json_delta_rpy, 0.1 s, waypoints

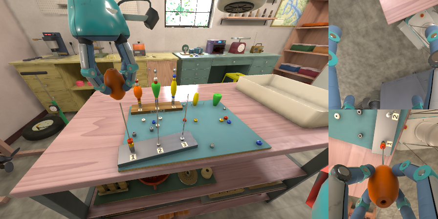R 387 -73 257, 0 0 -100, -64 76 0, 34, tips 0 -24 123, 24 0 123, 0 24 123, -24 0 123. L 476 258 403, 0 0 -100, 0 -100 0, 126, tips 0 73 123, 73 0 123, 0 -73 123, -73 0 123. Base. Head -32 34. Camera 151 -46 340, 70 -43 -57, -52 -85 0

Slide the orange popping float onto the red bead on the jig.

{"right": {"position": {"x": 0.7, "y": 0.8, "z": -18.3}, "rotation": {"roll": -0.2, "pitch": 0.2, "yaw": -0.2}, "grip": 0.16, "thumb": {"thumb_x": 0.0, "thumb_y": 3.0, "thumb_z": -0.6}, "index": {"index_x": -4.6, "index_y": 0.0, "index_z": -1.5}, "middle": {"middle_x": 0.0, "middle_y": -5.4, "middle_z": -1.6}, "ring": {"ring_x": 4.5, "ring_y": 0.0, "ring_z": -1.5}}, "left": {"position": {"x": -0.5, "y": 0.0, "z": 0.2}, "rotation": {"roll": 0.0, "pitch": -0.1, "yaw": -0.1}}, "base": {"forward": -0.8, "left": 0.0, "turn_left": -0.1}, "head": {"pan": 0.9, "tilt": -0.1}}
